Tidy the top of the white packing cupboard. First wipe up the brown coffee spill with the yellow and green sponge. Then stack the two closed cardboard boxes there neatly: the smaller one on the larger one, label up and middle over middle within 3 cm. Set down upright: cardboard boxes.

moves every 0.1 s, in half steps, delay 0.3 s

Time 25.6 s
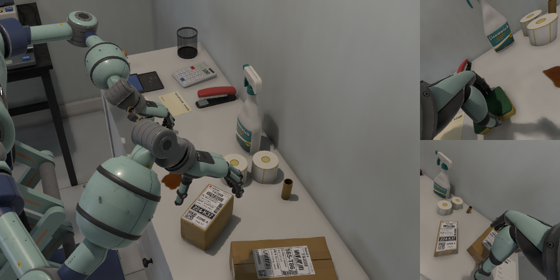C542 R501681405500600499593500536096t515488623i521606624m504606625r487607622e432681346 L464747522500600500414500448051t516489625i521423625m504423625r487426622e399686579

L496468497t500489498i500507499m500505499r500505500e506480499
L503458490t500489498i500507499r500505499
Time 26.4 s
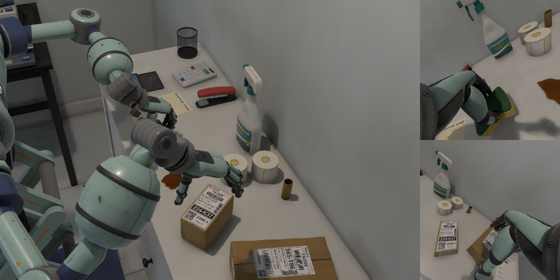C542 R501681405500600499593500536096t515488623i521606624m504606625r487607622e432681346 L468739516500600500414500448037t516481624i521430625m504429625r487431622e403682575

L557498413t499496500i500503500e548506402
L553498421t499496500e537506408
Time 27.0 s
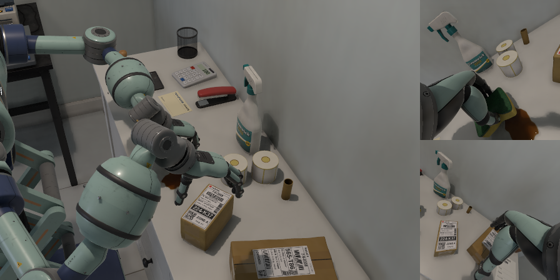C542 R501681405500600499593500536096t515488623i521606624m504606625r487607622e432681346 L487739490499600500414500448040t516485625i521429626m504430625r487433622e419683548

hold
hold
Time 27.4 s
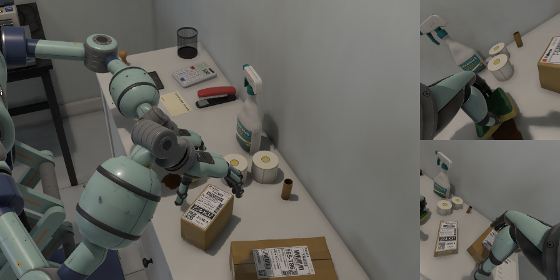C542 R501681405500600499593500536096t515488623i521606624m504606625r487607622e432681346 L490742485500600500414500448042t515486625i521429625m504429625r487433622e421684540

L496508499t500489499m500503499
L496524499t500491499i500504499m500502499
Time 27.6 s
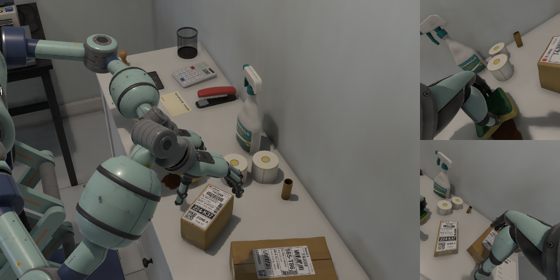C542 R501681405500600499593500536096t515488623i521606624m504606625r487607622e432681346 L490742485500600500414500448043t515487625i521429625m504429625r487433622e421684540

L492530497t499493500i500503500e493540491
L483522492t499494500i500502500m500501500e491542493
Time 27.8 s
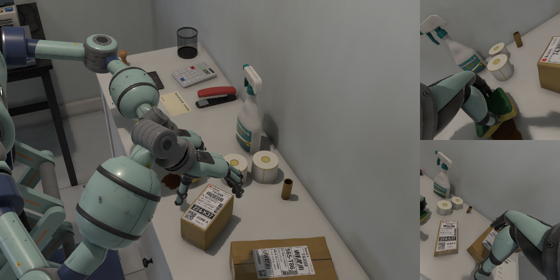C542 R501681405500600499593500536096t515488623i521606624m504606625r487607622e432681346 L490742485500600500414500448041t516485625i521430626m504430626r487433622e421684540

L470512484
L455504474t499494499
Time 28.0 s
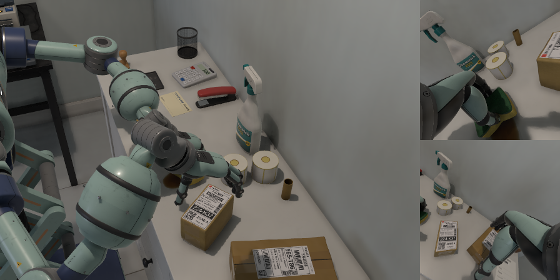C542 R501681405500600499593500536096t515488623i521606624m504606625r487607622e432681346 L490745485500600500414500448040t516485625i521430625m504430625r487433622e421686540

L444504468t499495499
L442502466
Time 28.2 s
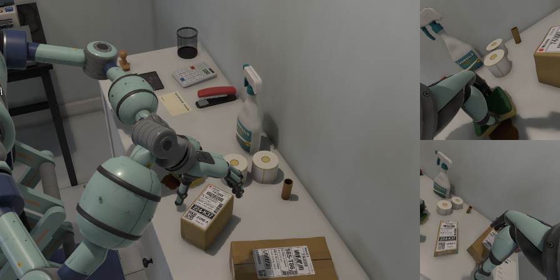C542 R501681405500600499593500536096t515488623i521606624m504606625r487607622e432681346 L489747484500600500414500448041t516485625i521429626m504430625r487433622e420690539

L448502470
L456502482e498506500
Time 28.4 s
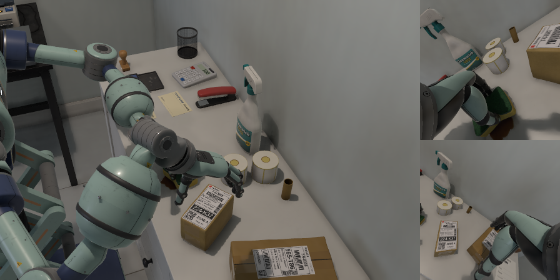C542 R501681405500600499593500536096t515488623i521606624m504606625r487607622e432681346 L484747481500600500414500448041t516485625i521429626m504429626r487433622e419691539

L472502498i500503500
L496502514
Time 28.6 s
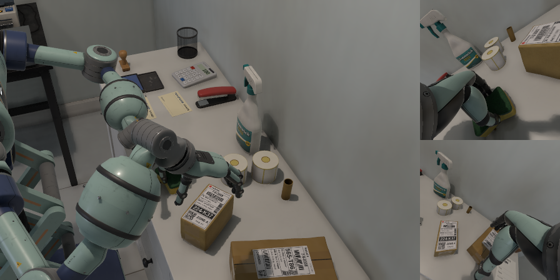C542 R501681405500600499593500536096t515488623i521606624m504606625r487607622e432681346 L478747478501600500414501449042t516486625i521429626m504429626r487433622e419693539

L521502525
L538500532m500501500
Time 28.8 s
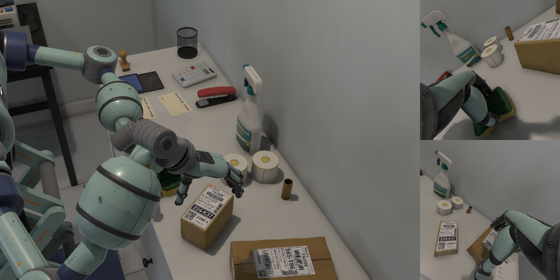C542 R501681405500600499593500536096t515488623i521606624m504606625r487607622e432681346 L475747476501600500414501449042t516486625i521429626m504429626r487433622e419693539

L548500535i500502499
L550500533
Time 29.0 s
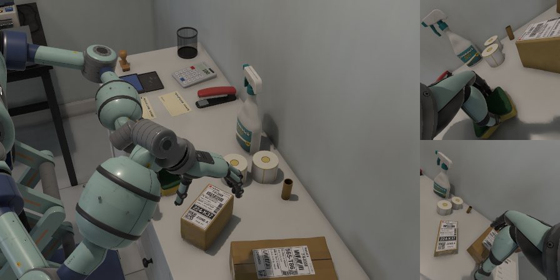C542 R501681405500600499593500536096t515488623i521606624m504606625r487607622e432681346 L475747478500600500414500449043t516487625i521429626m504430625r487434622e419693540

L544496528e504488499
L531488521t499490499i500503499m500502499
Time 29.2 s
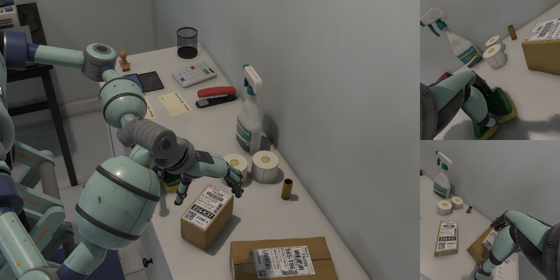C542 R501681405500600499593500536096t515488623i521606624m504606625r487607622e432681346 L479747480500600500414500449043t516488625i521430626m504430625r487434622e419693541

L516474514t500487499i500505499
L502456512t500487499m500503499
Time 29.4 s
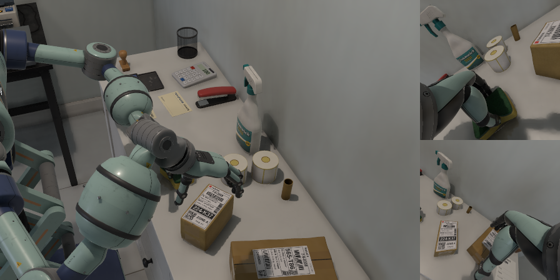C542 R501681405500600499593500536096t515488623i521606624m504606625r487607622e432681346 L485747484499600500414500449043t516488625i521429626m504430626r487434622e419692541

L485454520
L470470538t499491499m500502500
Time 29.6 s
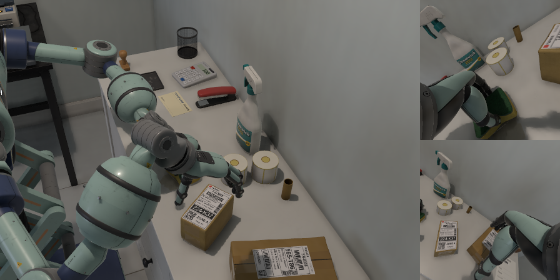C542 R501681405500600499593500536096t515488623i521606624m504606625r487607622e432681346 L488746486500600500414500448043t516487625i521429625m504430625r487434622e419690542

L457486559t499493499i500503500e477492565
L447494575i500502500m500501500e469486580
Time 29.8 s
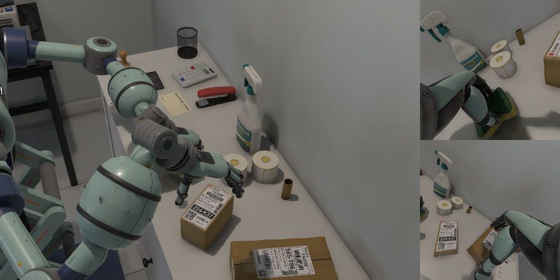C542 R501681405500600499593500536096t515488623i521606624m504606625r487607622e432681346 L488741488500600500414500448039t516484625i521430625m504430625r487434622e419688543

L445496575t499495500e465488578
L456500558
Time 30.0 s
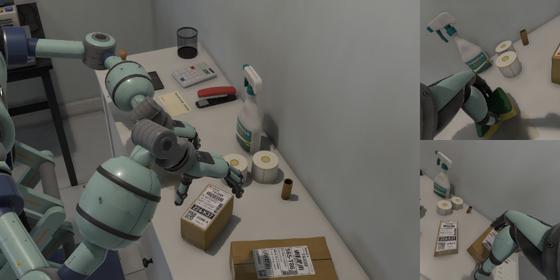C542 R501681405500600500593500536096t515488623i521606624m504606625r487607622e432681346 L485739493500600500414500448039t516484625i521430625m504431625r487434622e418687548

L471498536
Lt499494499
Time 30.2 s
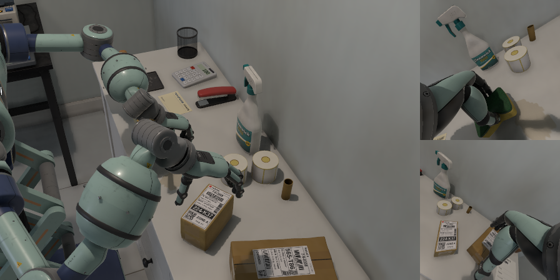C542 R501681405500600499593500536096t515488623i521606624m504606625r487607622e432681346 L479739501500600500414500448040t516484625i521429626m504430626r487434622e415685556

Li500502499
L498498498
